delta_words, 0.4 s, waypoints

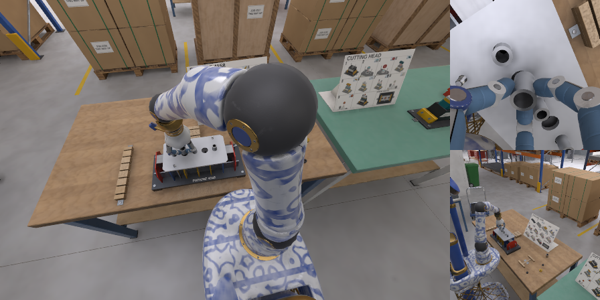R -165 544 364, -3 99 15, 77 -7 64, 19, tips 0 -20 146, 16 9 146, -13 7 146. Base. Camera 714, 0 83 55, 100 0 0

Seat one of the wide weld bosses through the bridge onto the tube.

R right 1 down 6 near 2 tipaway 0 close 15t500516492i484487490m517488489
